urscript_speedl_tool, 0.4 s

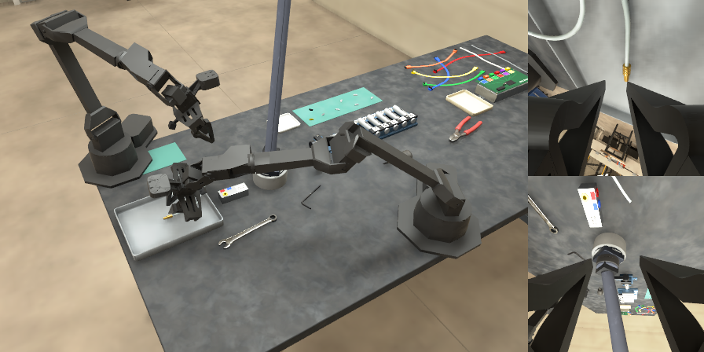R -146 677 906, 48 87 14, -42 9 90, 46. L -248 818 778, -59 79 15, 31 40 -86, 21. Camera 863, 0 67 74, 100 0 0

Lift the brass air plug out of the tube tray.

speedl(in_tool([0.000, 0.000, 0.001, 0.00, 0.00, 0.00]), a=5) # right
rq_move(77) # right
speedl(in_tool([0.012, 0.016, 0.036, -0.01, 0.00, 0.00]), a=5) # left
rq_move(175) # left
